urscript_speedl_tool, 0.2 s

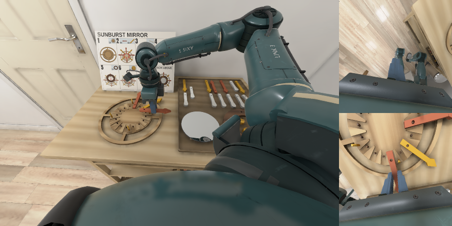R -65 327 343, 0 100 0, 5 0 100, 13. L -377 213 8, 2 100 0, 81 -1 58, 0. Base. Head -37 46. Camera 1188, 0 72 70, 100 0 0

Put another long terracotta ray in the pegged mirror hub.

speedl(in_tool([0.000, 0.000, 0.058, 0.00, 0.00, 0.00]), a=5) # right
rq_move(255) # right
speedl(in_tool([0.000, 0.000, 0.000, 0.00, 0.00, 0.00]), a=5) # left
rq_move(254) # left
set_base([0.000, 0.000, 0.00])
set_head([0.00, 0.00])
